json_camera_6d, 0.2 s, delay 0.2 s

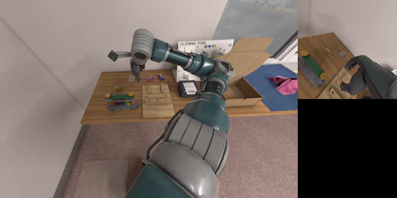R -65 -123 537, 2 64 77, -32 -73 61, 45, tips 15 17 124, 24 77 126, 6 77 125, -10 40 66, -21 39 60. Base. Head -54 50. Camera 569, -2 -63 -77
{"arm": {"position": [-0.065, -0.123, 0.537], "rotation": [-0.949, 0.254, -0.189, -0.316, -0.726, 0.610], "gripper": 0.045, "thumb": [0.015, 0.017, 0.124], "index": [0.024, 0.077, 0.126], "middle": [0.006, 0.077, 0.125], "ring": [-0.010, 0.040, 0.066], "little": [-0.021, 0.039, 0.060]}, "base": [0.000, 0.000, 0.000], "head": [-0.936, 0.873]}

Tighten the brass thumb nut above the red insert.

{"done": true}
